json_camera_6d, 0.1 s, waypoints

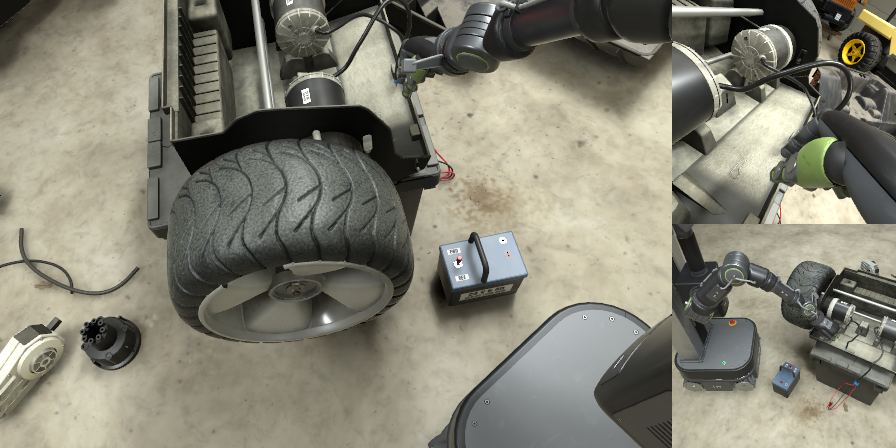R 117 -225 870, -17 54 82, -20 -84 51, 2, tips 16 45 113, 18 76 113, 6 50 71, -12 46 64, -26 44 58. Camera 1119, -10 -47 -88
{"arm": {"position": [0.117, -0.225, 0.870], "rotation": [-0.964, 0.080, -0.252, -0.202, -0.838, 0.506], "gripper": 0.002, "thumb": [0.016, 0.045, 0.113], "index": [0.018, 0.076, 0.113], "middle": [0.006, 0.050, 0.071], "ring": [-0.012, 0.046, 0.064], "little": [-0.026, 0.044, 0.058]}}

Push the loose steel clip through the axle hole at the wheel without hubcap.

{"arm": {"position": [0.113, -0.222, 0.873], "rotation": [-0.963, 0.079, -0.257, -0.204, -0.838, 0.507], "gripper": 0.000, "thumb": [0.016, 0.046, 0.113], "index": [0.018, 0.073, 0.113], "middle": [0.006, 0.050, 0.070], "ring": [-0.012, 0.046, 0.064], "little": [-0.026, 0.044, 0.058]}}
